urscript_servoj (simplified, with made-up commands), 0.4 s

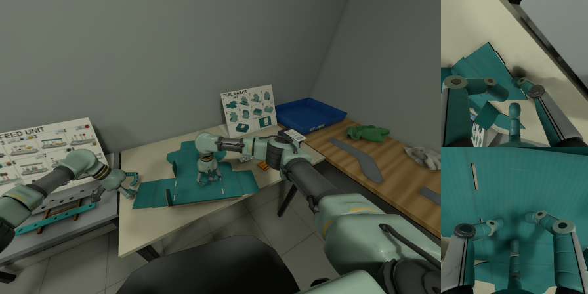R joints 74 17 -89 75 104 -99 30, 567 -80 816, 4 -1 -100, 51 86 1, 46, tips 0 -30 145, 35 7 144, -24 14 146. L joints 68 40 -78 61 128 -89 -55, 576 264 816, -4 -42 -91, 10 90 -42, 10, tips 0 2 148, 16 -9 108, -17 -9 108. Torso joints 366. Base. Camera 105 -19 1410, 74 -20 -65, -25 -97 0
right: servoj([1.3001, 0.3019, -1.5509, 1.3035, 1.8181, -1.7205, 0.5150])
right: rq_move(172)
right: set_thumb([0.000, -0.030, 0.145])
right: set_index([0.035, 0.007, 0.144])
right: set_middle([-0.024, 0.014, 0.146])
left: servoj([1.1945, 0.7021, -1.3665, 1.0729, 2.2322, -1.5539, -0.9582])
left: rq_move(236)
left: set_thumb([0.000, 0.002, 0.148])
left: set_index([0.016, -0.009, 0.108])
left: set_middle([-0.017, -0.009, 0.108])
set_torso([0.366])
set_base([0.000, 0.000, 0.0000])

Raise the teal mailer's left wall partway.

right: servoj([1.2790, 0.3086, -1.5461, 1.3032, 1.7859, -1.6917, 0.4952])
right: rq_move(183)
right: set_thumb([0.000, -0.030, 0.146])
right: set_index([0.018, 0.016, 0.147])
right: set_middle([-0.026, 0.014, 0.147])
left: servoj([1.1186, 0.6620, -1.2228, 0.8037, 2.5328, -1.6990, -1.1900])
left: rq_move(237)
left: set_thumb([0.000, -0.001, 0.147])
set_base([0.000, 0.000, -0.0004])
